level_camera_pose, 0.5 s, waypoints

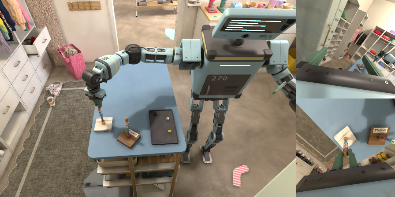R -302 841 794, 0 100 0, 93 0 -38, 17. L 604 616 595, -80 7 -59, -59 -27 76, 110. Base. Camera 1046, 0 71 71, 100 1 0
R425710448500600500593500462017 L651654399420507441441473576110 B500500500

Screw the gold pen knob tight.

R425711448500600500595500469032
